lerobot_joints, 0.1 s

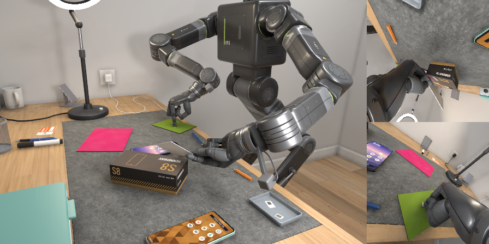R joints 75 -1 -117 107 -151 104 -43, 365 51 17, 20 0 -98, 93 -30 19, 0, tips 21 44 80, 17 48 125, 6 44 74, -10 40 66, -22 39 60. L joints 23 57 -12 57 118 -81 137, 497 466 82, 81 -58 -7, 43 51 74, 0, tips 7 -52 119, 19 -43 122, 6 -45 63, -10 -43 56, -22 -41 51. Torso joints 280. Camera 765 1015 377, -39 -86 -32, -91 41 1
{"right_j1.pos": 75.5, "right_j2.pos": -1.5, "right_j3.pos": -116.9, "right_j4.pos": 106.7, "right_j5.pos": -151.4, "right_j6.pos": 104.1, "right_j7.pos": -42.8, "right_grip.pos": 0, "right_thumb_x.pos": 20.8, "right_thumb_y.pos": 44.1, "right_thumb_z.pos": 80.4, "right_index_x.pos": 17.1, "right_index_y.pos": 48.1, "right_index_z.pos": 124.6, "right_middle_x.pos": 6.0, "right_middle_y.pos": 43.7, "right_middle_z.pos": 74.4, "right_ring_x.pos": -9.9, "right_ring_y.pos": 40.3, "right_ring_z.pos": 65.9, "right_little_x.pos": -22.1, "right_little_y.pos": 38.9, "right_little_z.pos": 60.0, "left_j1.pos": 22.9, "left_j2.pos": 57.0, "left_j3.pos": -11.7, "left_j4.pos": 57.2, "left_j5.pos": 118.4, "left_j6.pos": -81.4, "left_j7.pos": 136.7, "left_grip.pos": 0, "left_thumb_x.pos": 7.5, "left_thumb_y.pos": -52.0, "left_thumb_z.pos": 119.4, "left_index_x.pos": 18.8, "left_index_y.pos": -43.0, "left_index_z.pos": 122.0, "left_middle_x.pos": 6.1, "left_middle_y.pos": -45.2, "left_middle_z.pos": 63.1, "left_ring_x.pos": -10.2, "left_ring_y.pos": -43.3, "left_ring_z.pos": 56.2, "left_little_x.pos": -22.1, "left_little_y.pos": -41.5, "left_little_z.pos": 51.1, "t1.pos": 280.2}

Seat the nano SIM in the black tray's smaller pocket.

{"right_j1.pos": 75.4, "right_j2.pos": -1.5, "right_j3.pos": -117.0, "right_j4.pos": 106.6, "right_j5.pos": -151.4, "right_j6.pos": 104.0, "right_j7.pos": -42.9, "right_grip.pos": 0, "right_thumb_x.pos": 20.6, "right_thumb_y.pos": 43.7, "right_thumb_z.pos": 79.9, "right_index_x.pos": 17.1, "right_index_y.pos": 47.4, "right_index_z.pos": 124.7, "right_middle_x.pos": 5.9, "right_middle_y.pos": 43.9, "right_middle_z.pos": 74.6, "right_ring_x.pos": -10.0, "right_ring_y.pos": 39.7, "right_ring_z.pos": 66.5, "right_little_x.pos": -21.6, "right_little_y.pos": 38.2, "right_little_z.pos": 60.6, "left_j1.pos": 25.9, "left_j2.pos": 55.2, "left_j3.pos": -12.9, "left_j4.pos": 52.2, "left_j5.pos": 120.0, "left_j6.pos": -85.6, "left_j7.pos": 139.9, "left_grip.pos": 1, "left_thumb_x.pos": 16.5, "left_thumb_y.pos": -58.7, "left_thumb_z.pos": 117.2, "left_index_x.pos": 19.7, "left_index_y.pos": -35.5, "left_index_z.pos": 118.3, "left_middle_x.pos": 6.2, "left_middle_y.pos": -45.0, "left_middle_z.pos": 63.8, "left_ring_x.pos": -10.6, "left_ring_y.pos": -42.8, "left_ring_z.pos": 56.5, "left_little_x.pos": -21.8, "left_little_y.pos": -41.5, "left_little_z.pos": 51.1, "t1.pos": 280.1}
